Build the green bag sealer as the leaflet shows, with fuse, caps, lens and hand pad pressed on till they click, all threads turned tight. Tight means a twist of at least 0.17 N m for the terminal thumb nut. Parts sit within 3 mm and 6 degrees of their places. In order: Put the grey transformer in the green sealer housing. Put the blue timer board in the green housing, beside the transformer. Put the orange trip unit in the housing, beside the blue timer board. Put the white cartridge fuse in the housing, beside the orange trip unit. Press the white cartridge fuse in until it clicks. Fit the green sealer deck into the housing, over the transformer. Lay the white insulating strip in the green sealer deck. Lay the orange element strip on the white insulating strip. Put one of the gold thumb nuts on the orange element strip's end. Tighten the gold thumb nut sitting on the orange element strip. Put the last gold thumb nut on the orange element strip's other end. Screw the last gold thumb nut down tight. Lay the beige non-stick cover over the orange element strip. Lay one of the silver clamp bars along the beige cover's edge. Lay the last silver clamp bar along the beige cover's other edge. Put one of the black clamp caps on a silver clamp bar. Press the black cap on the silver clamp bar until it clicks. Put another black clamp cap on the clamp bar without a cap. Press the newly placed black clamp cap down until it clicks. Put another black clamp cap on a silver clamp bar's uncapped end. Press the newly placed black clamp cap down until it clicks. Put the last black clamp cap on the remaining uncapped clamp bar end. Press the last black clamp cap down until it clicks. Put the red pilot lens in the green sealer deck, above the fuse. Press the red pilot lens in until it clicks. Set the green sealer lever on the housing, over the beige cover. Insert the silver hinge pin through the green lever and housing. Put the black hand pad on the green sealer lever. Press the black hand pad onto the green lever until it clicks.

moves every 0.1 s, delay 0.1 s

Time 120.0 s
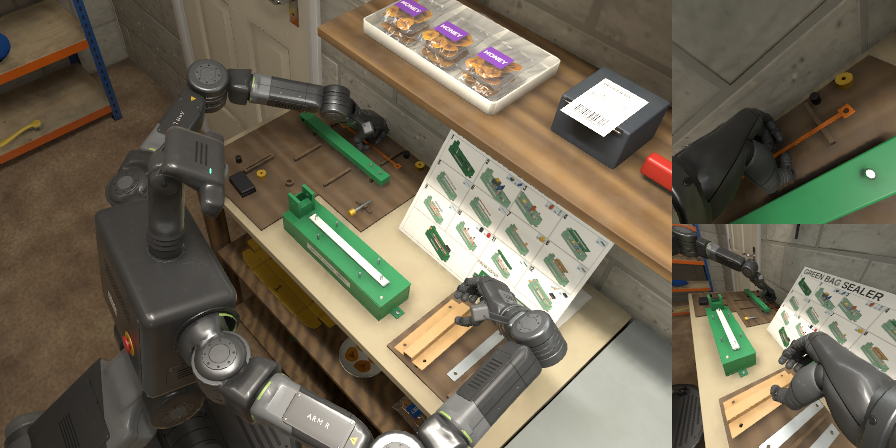C550 R561763411454585523517483597035t515522624i521572625m504572625r488573622l472574609e523742328 L524799559503600497423500437008t517469606i518436608m506457574r490460566l478461560e425734543

Li500505500
Lt500498500i500505500
Li501505500
Lt500498500i501505500
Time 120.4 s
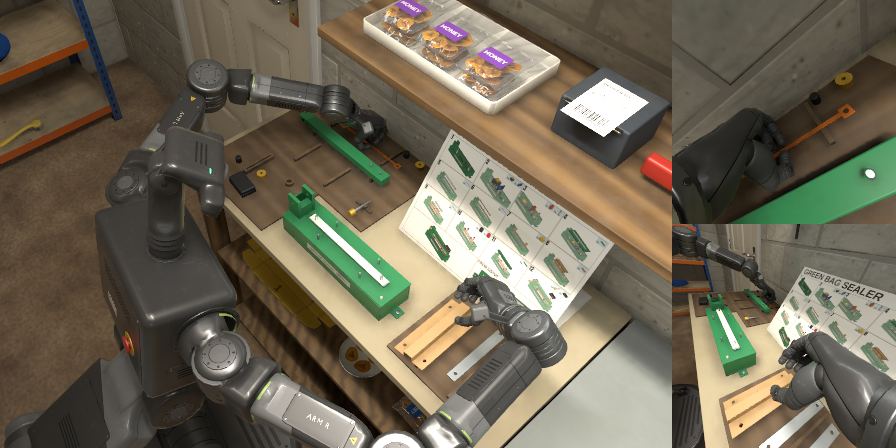C550 R561763411454586523517483597035t515522624i521572625m504572625r488573622l472574609e523742328 L524799559503600497423500437001t517465606i518442608m506457574r490460566l478461560e425734543

Lt500498501i501505500
Lt500497501i500504500
Lt500501500i500501500
Lt500499498i500502498m500500499r500500498l501500498
Lt501498497i501503497m500500497r500500497l501500497
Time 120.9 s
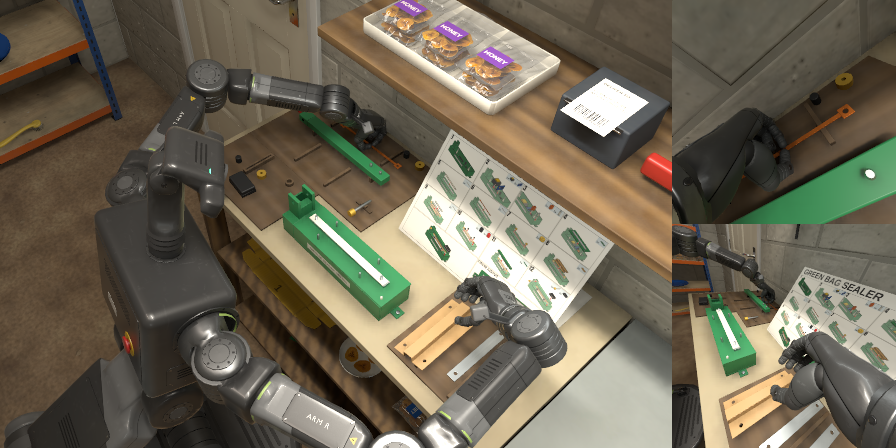C550 R561763411454586523517483597035t515522624i521572625m504572625r488573622l472574609e523742328 L524799559503600497423501437000t517464607i519447609m506457574r490460566l478461560e425734543

Lt501496498i501504498
Lm500500497r500500497l501500497
Lm500500497r500500497
Lm500500497r500500497l500500498
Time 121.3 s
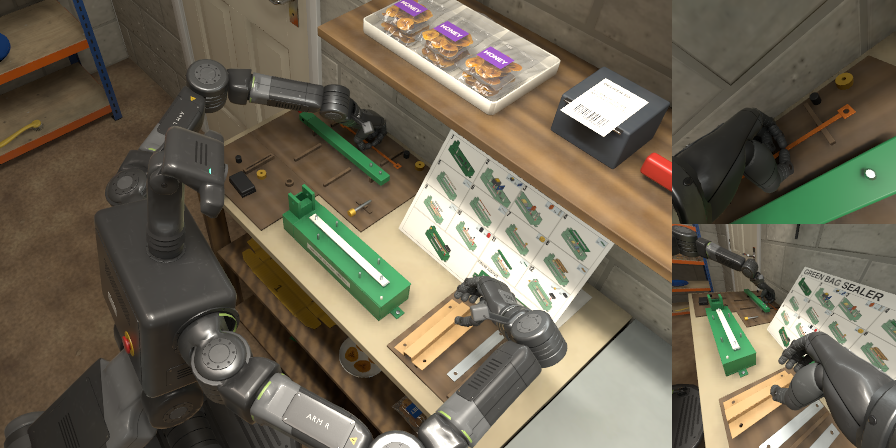C550 R561763411454586523517483597035t515522624i521572625m504572625r488573622l472574609e523742328 L524799559503600497423500437000t518463606i520448608m506457571r490460563l479461556e425734543

Lm500500497r500500497l500500498
hold
Lm500500497r500499498l500499498
L499497499
L499493499
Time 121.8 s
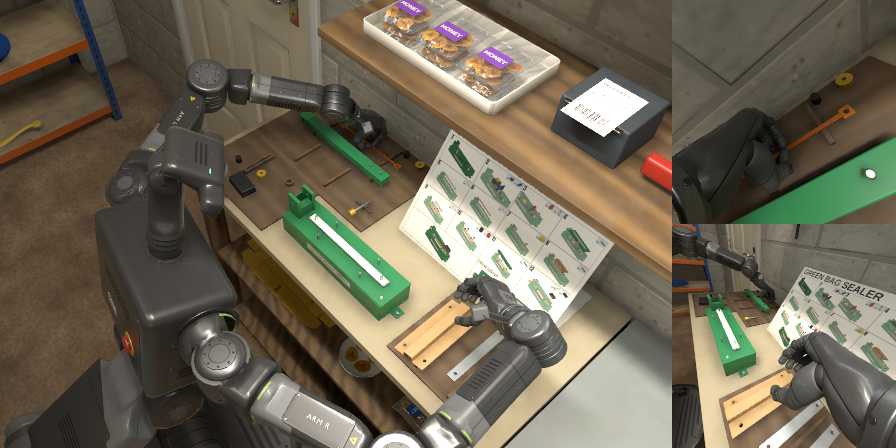C550 R561763411454585523517483597035t515522624i521572625m504572625r488573622l472574609e523742328 L524799559503600497423500437000t518463606i520448608m506457567r491460559l479461554e425734543

L499487500i500504498m500499499r499499499l500499499
L498482501
L498482500
L499486500
